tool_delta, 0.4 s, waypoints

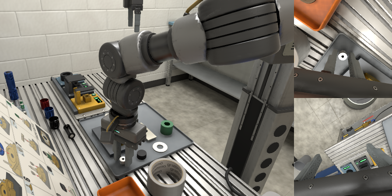R -48 195 1011, 0 100 0, 29 0 -96, 110. L -39 439 455, 0 100 0, -84 0 54, 27. Base. Camera 1325, 3 48 88, 100 -6 0

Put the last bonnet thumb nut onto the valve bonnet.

R500500500 L500499490500500500473 B500500500
